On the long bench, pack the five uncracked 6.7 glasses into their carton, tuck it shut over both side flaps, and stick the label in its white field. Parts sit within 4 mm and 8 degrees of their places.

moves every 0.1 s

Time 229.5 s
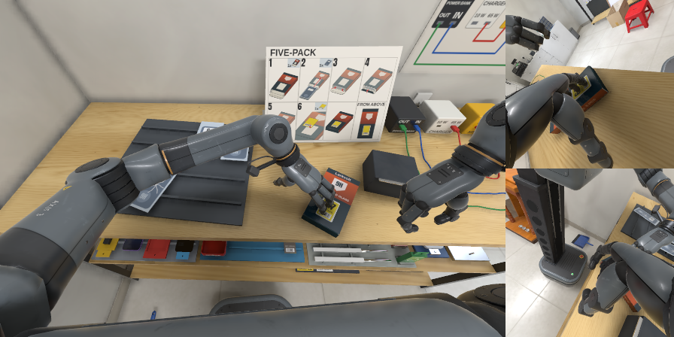C554 R588601284520593469402519493023t517519608i526573609m506543575r487540567e610504234 L534627316508599509417502555096t517528615i531379614m506378615r480378612e432582296 E496553

R500500500 L499513500
L499512500
hold
Li500502502m500503502
Li500503502
Lm500503503
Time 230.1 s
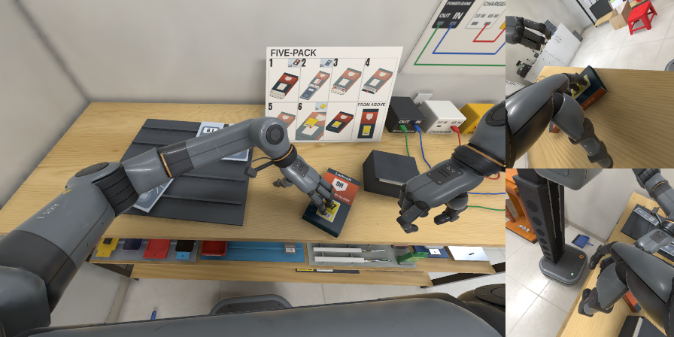C554 R588601284520593469402519493023t517519608i526573609m506543575r487540567e610504234 L534628316511599508417505555096t517529614i531378613m506377614r480378612e432584295 E496553

Li500504502m500504503
hold
L500503500i500504502m500504503
L500498500m500505503e504496503
L500493501i500504502m500505503
L500491502
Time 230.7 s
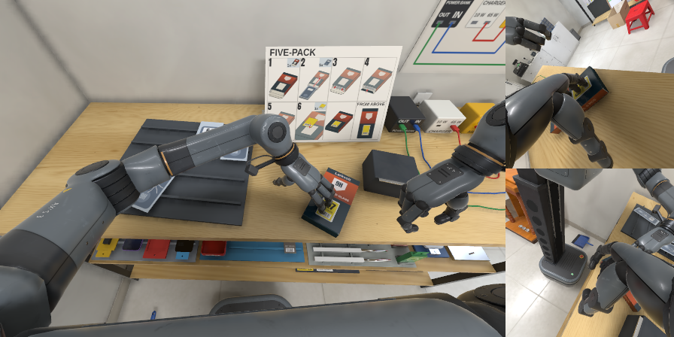C554 R587601284520593469402518493023t517519608i526573609m506543575r487540567e610504234 L533626316508599509417502555096t517528615i530382615m506381617r480378612e432583295 E496553

L501492504502500501500i500501500m500501500
L502496506i500498499m500497498
L502502507501500500500
L502506505501500500500i500498499
L501509502
